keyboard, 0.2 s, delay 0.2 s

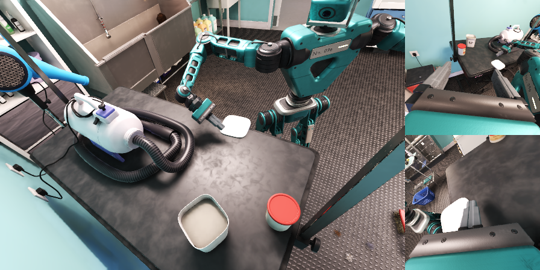R -8 571 522, 68 55 -48, -68 25 -69, 0. L 572 293 505, -84 33 -43, -44 4 89, 94. Camera 637, -12 76 64, 99 15 0

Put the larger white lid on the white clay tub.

R> a8 r2 w14 i4 e5 l4 z32
